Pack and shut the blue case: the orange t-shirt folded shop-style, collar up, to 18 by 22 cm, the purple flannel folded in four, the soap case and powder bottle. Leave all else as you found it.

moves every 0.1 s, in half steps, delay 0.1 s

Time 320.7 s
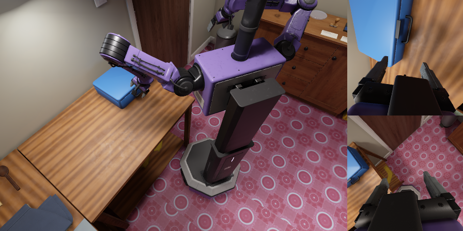C556 R558675520476589540591507541094e655630490 L435729446464589527571545446087e444610390

L460456433480498474500e638408614
L460456433481498476500e628440625
L459458437483500477500e609470625
L460460437484502480504e585492614
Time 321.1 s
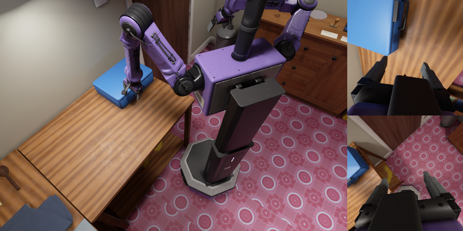C556 R558675521476589540591507541094e655631490 L429723435477596517577529443090e464593405

L467468442485500482500e559508593
L475476455488500485500e539514571
L484484473e522512546
hold
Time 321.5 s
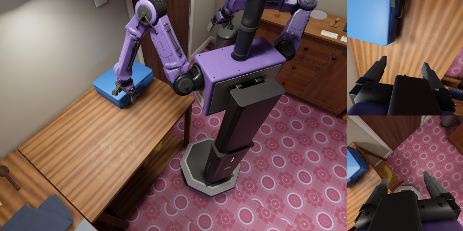C556 R558675521476589540591507541094e655630490 L424718426486598510579517441094e476592420

hold
hold
hold
hold
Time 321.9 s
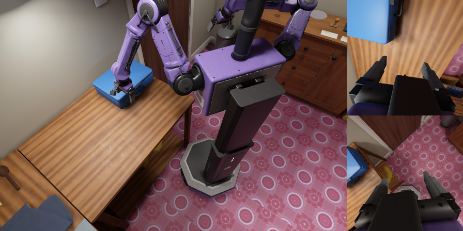C556 R558675521476589540591507541094e655630490 L424717425487599509579516441094e477593423

hold
hold
hold
hold
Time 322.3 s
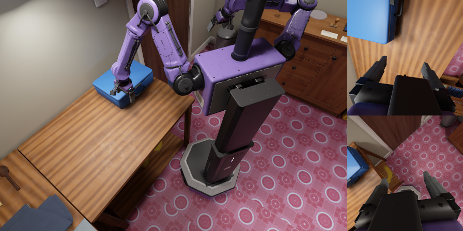C556 R558675521476589540591507541094e655630490 L424717425487599509579516441094e477593423

hold
hold
hold
hold
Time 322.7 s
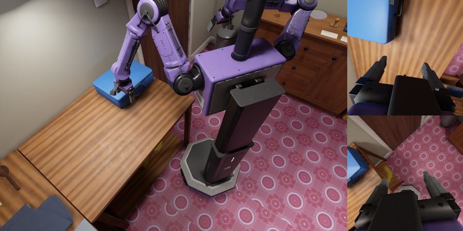C556 R558675521476589540591507541094e655630490 L424717425487599509579516441094e477593423

done
